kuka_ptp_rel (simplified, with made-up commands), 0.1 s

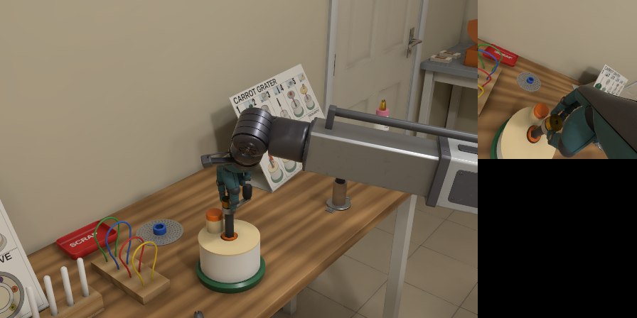R joints -23 97 190 -30 -76 59, 761 221 1068, 0 1 -100, 84 -54 -1, 21, tips 14 30 122, 24 67 123, 6 65 122, -8 28 67, -17 30 58. Torso joints 691. Base. Camera 131 945 1635, 57 -69 -44, -77 -63 -2

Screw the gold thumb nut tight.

PTP_REL {A1 -0.54, A2 -0.21, A3 23.0, A4 -1.45, A5 -7.65, A6 10.90}
GRIP(6.0)
